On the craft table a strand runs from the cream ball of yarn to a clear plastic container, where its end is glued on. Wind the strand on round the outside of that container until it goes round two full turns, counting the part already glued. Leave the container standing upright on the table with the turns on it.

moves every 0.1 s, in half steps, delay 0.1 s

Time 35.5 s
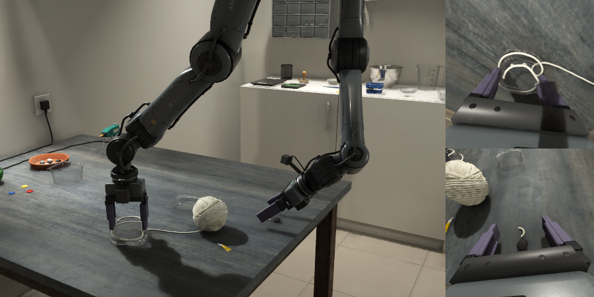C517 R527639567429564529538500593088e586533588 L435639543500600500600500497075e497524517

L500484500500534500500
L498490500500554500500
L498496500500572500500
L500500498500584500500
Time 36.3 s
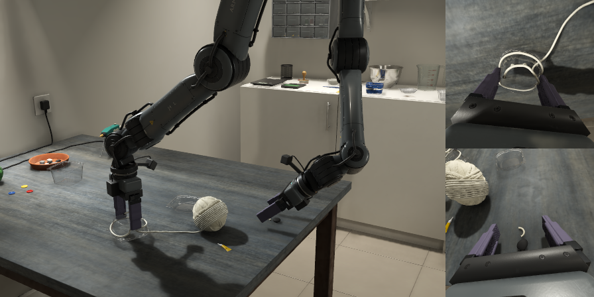C517 R527639567429564529538500593088e586533588 L435636543500600500553500415075e500528506

L500500498502596498500
L500500500500596500500
L498498502500596500500
L500500498500596498500
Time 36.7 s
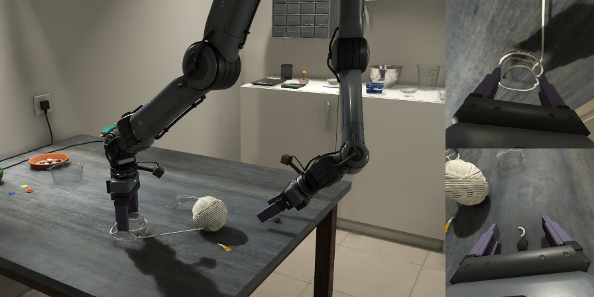C517 R527639567429564529538500593088e586533588 L435636543500600500481500402075e494528499

L495500495500596500500
L494500491500596500500
L494500487500596498500
L489500480500596498500
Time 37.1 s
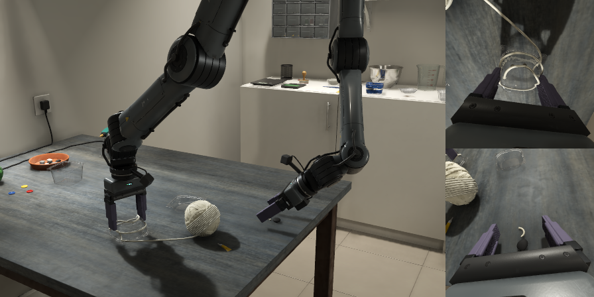C517 R527639567429564529538500593088e586533588 L435636541500600499414499449075e484524495

L485500470502596500500
L484500464502596500500
L484500462500596500500
L479498459500596500500
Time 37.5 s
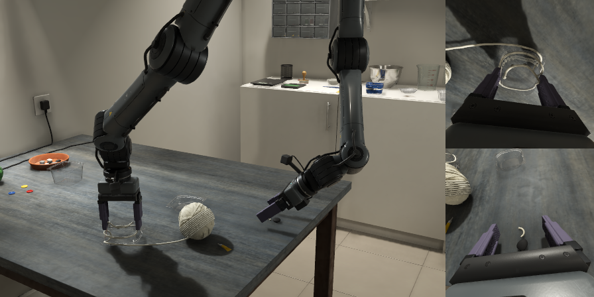C517 R527639567429564529538500593088e586533588 L432636535500600500402500522075e476519491

L476498453500594500500
L476500451500594500500
L478502453500594500500
L479504459500586500500
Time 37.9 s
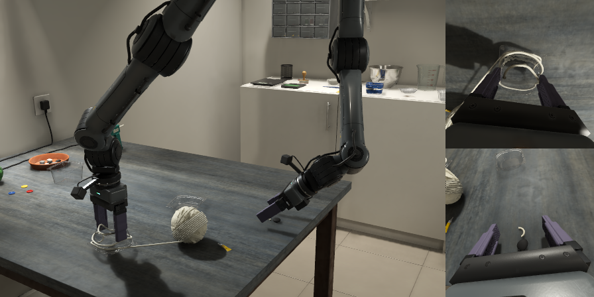C517 R527639567429564529538500593088e586533588 L427636524500600500442500582075e469515488

L482506462500576500500
L485506470500564500500
L488504474500552500500
L491502481500540500500
